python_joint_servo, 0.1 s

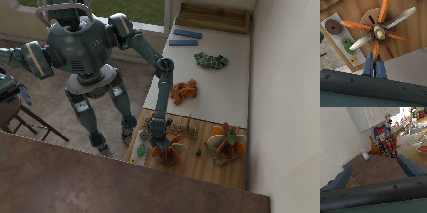R joints 50 127 -24 143 50 -25 -91, 399 -333 1367, 99 7 -9, 6 -99 -15, 110. L joints 81 14 -88 55 -98 85 139, 590 108 956, 0 1 -100, 99 14 0, 5. Torso joints 469. Base. Camera 1001 -129 1967, -50 30 -81, 52 85 0
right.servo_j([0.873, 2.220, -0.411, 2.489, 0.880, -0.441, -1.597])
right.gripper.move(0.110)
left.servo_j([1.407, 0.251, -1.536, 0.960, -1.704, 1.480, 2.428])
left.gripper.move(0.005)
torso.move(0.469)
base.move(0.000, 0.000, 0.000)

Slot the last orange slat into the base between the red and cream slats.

left.servo_j([1.388, 0.244, -1.542, 0.944, -1.712, 1.461, 2.420])
left.gripper.move(0.000)
